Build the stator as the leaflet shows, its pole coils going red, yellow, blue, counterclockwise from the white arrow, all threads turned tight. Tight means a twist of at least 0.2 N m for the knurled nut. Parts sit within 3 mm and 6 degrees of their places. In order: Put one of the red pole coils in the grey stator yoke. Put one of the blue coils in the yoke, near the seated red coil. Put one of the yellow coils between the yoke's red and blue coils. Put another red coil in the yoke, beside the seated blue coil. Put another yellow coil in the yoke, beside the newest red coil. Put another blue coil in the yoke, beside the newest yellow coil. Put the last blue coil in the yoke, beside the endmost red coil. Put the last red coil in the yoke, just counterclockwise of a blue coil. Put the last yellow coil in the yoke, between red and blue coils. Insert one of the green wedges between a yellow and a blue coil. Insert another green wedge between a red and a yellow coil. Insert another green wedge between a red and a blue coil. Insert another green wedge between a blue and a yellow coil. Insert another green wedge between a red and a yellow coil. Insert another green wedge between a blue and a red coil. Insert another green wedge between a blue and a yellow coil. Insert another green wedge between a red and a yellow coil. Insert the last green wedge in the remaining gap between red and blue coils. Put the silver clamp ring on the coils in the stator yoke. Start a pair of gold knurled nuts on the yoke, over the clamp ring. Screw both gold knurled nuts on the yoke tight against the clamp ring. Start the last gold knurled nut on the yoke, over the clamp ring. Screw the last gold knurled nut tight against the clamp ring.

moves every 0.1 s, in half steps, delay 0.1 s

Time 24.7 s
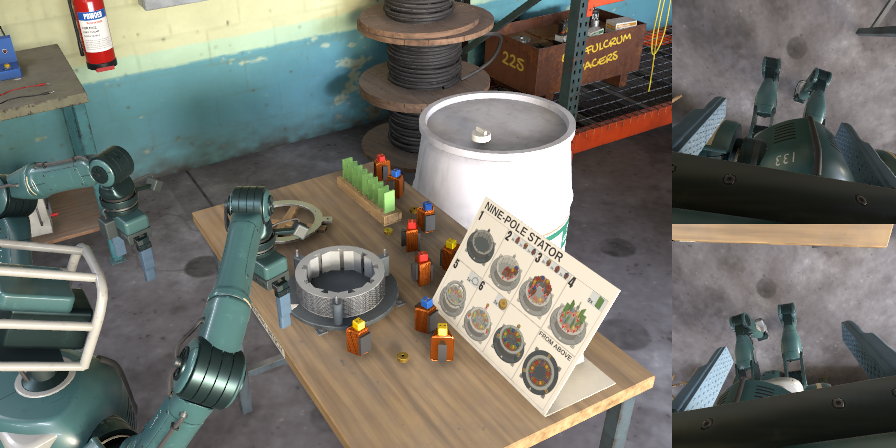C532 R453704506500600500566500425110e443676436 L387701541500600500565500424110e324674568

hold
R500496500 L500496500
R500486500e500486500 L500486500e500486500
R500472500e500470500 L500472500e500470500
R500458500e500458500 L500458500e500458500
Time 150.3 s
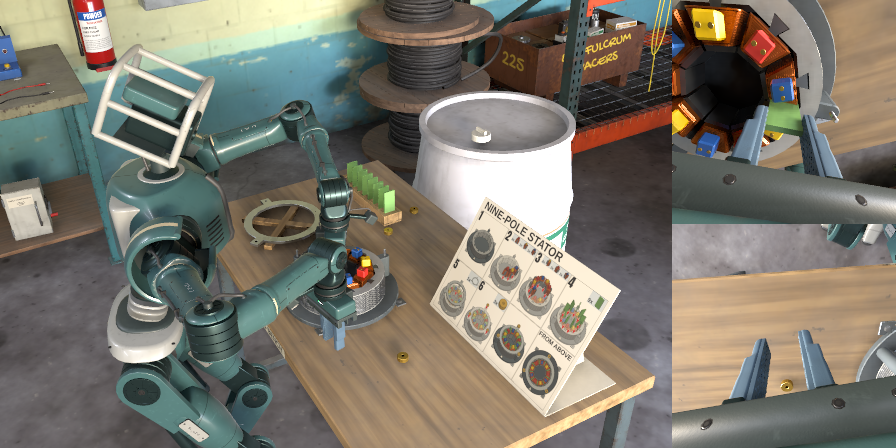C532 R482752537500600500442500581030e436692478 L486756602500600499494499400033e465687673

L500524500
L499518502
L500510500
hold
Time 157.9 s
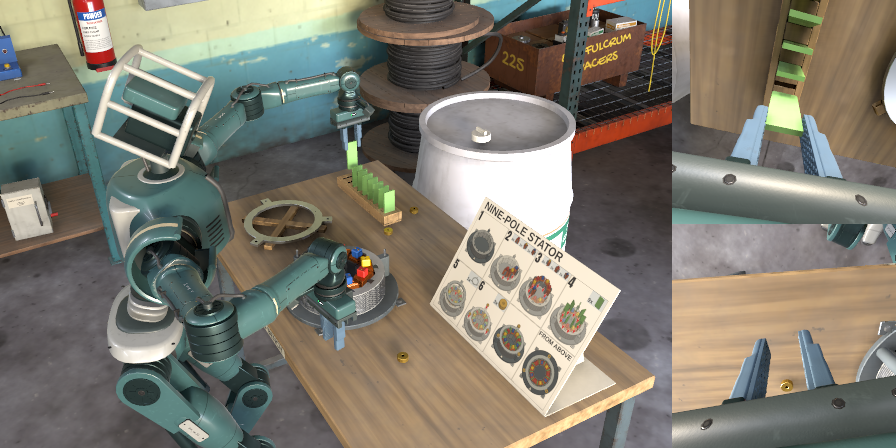C532 R482752537500600500442500581030e436692478 L497742752500600500412500453033e426695728

L487408424502494501500
L482436393500492500500
L480460376497492501500
L478480368497494501500e485492506
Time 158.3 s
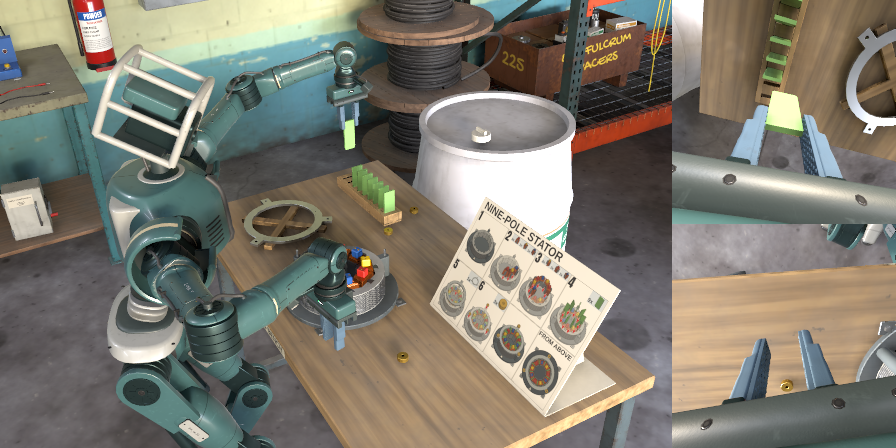C532 R482752537500600500442500581030e436692478 L495722738500600501413501450033e424688728

L477488365497492501500e493490501
L477496365497492501500e502490497
L477500365496492503500e512488491
L478504364496490503500e522486485
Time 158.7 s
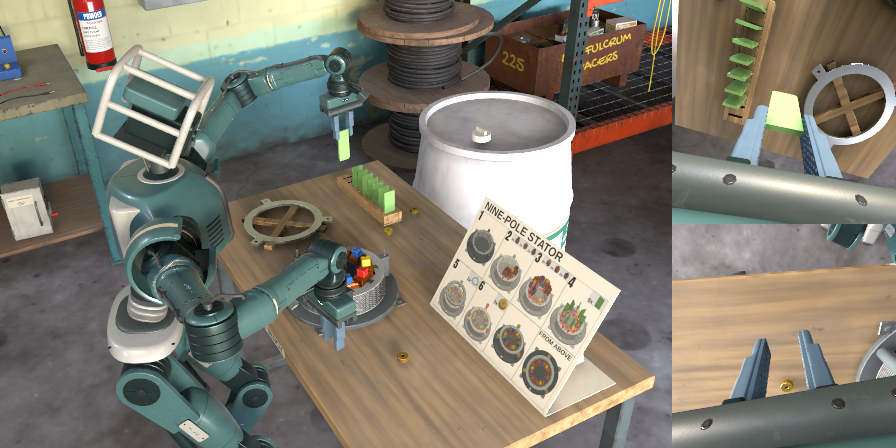C532 R482752537500600500442500581030e436692478 L491718712500600501416501446033e422686728

L476508363497490501500e530484480
L476512363497490501500e535482474
L477514365497490501500e541480468
L477516365499490502500e549476458
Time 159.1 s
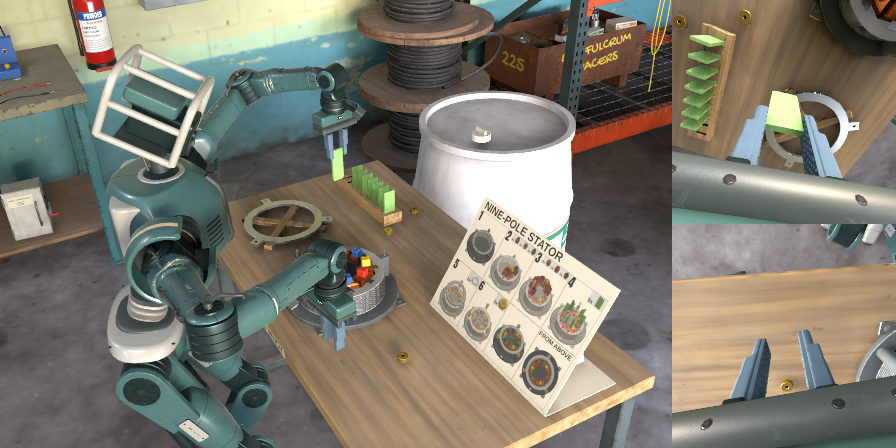C532 R482752537500600500442500581030e436692478 L487719688500600501419501441033e427682725

L477518365499492502500
L477520365497492501500
L477522365497490501500
L477526365497490501500e560478426
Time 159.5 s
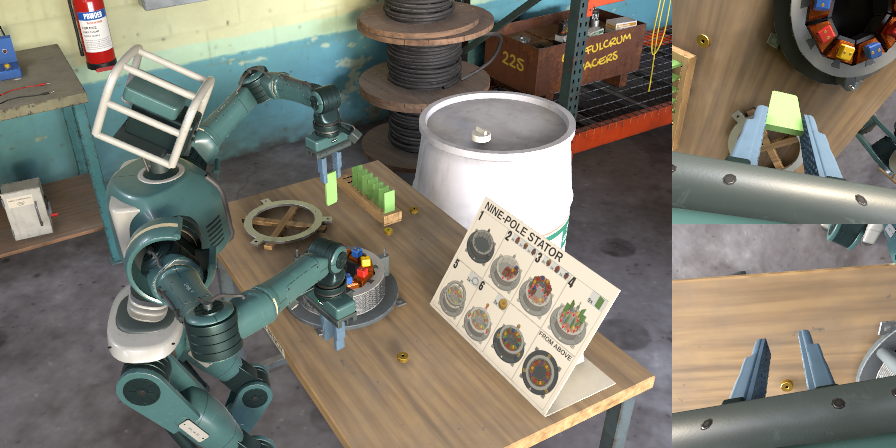C532 R482752537500600500442500581030e436692478 L482722657500600502424501436033e438678715

L478528368497492501500e559480416
L479530369497492501500e555482409
L478536371497492501500e552490403
L479540383499494502500e547498405
